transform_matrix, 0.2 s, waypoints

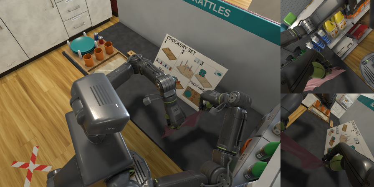R 532 -16 986, -1 1 -100, -6 100 1, 0, tips 15 40 125, 26 51 126, 6 53 126, -10 43 56, -22 42 51. L 335 -31 987, 0 0 -100, -7 100 0, 0, tips 14 -36 126, 24 -49 125, 5 -49 126, -10 -43 56, -22 -42 51. Base. Camera 55 -280 1753, 25 51 -82, 90 -44 0
right matrix: -0.998 -0.061 -0.009 0.532 -0.062 0.998 0.007 -0.016 0.009 0.007 -1.000 0.986; gripper: 0.000; thumb: 0.015 0.040 0.125; index: 0.026 0.051 0.126; middle: 0.006 0.053 0.126; ring: -0.010 0.043 0.056; little: -0.022 0.042 0.051
left matrix: -0.997 -0.075 -0.004 0.335 -0.075 0.997 0.002 -0.031 0.004 0.002 -1.000 0.987; gripper: 0.000; thumb: 0.014 -0.036 0.126; index: 0.024 -0.049 0.125; middle: 0.005 -0.049 0.126; ring: -0.010 -0.043 0.056; little: -0.022 -0.042 0.051
base: 0.000 0.000 0.000

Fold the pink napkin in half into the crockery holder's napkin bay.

right matrix: -0.998 -0.062 -0.009 0.532 -0.063 0.998 0.008 -0.017 0.009 0.008 -1.000 0.986; thumb: 0.016 0.056 0.120; index: 0.022 0.042 0.123; middle: 0.006 0.046 0.122
left matrix: -0.997 -0.076 -0.004 0.335 -0.076 0.997 0.004 -0.033 0.004 0.004 -1.000 0.986; thumb: 0.017 -0.055 0.119; index: 0.022 -0.040 0.121; middle: 0.005 -0.040 0.121; ring: -0.010 -0.044 0.056; little: -0.021 -0.041 0.051
base: -0.002 0.011 0.006
